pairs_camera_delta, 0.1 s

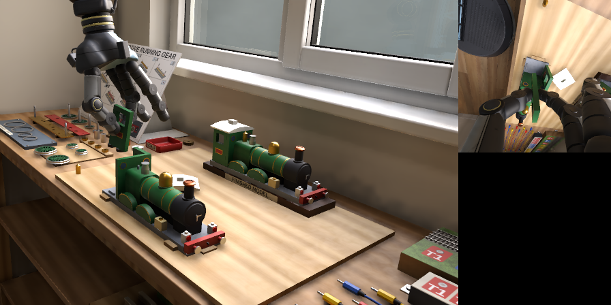R -221 -60 891, 16 97 20, 56 -25 79, 3, tips 0 -15 175, 30 102 174, 0 12 177, -30 98 176. Camera 397, 7 -95 -30

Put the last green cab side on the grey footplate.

position x=-14 y=+22 z=-1 rotation rx=-2.5 ry=+8.7 rz=-1.5 grip=-3 thumb thumb_x=+0 thumb_y=+13 thumb_z=-5 index index_x=+0 index_y=+6 index_z=-4 middle middle_x=+0 middle_y=-19 middle_z=-9 ring ring_x=+0 ring_y=+0 ring_z=+0
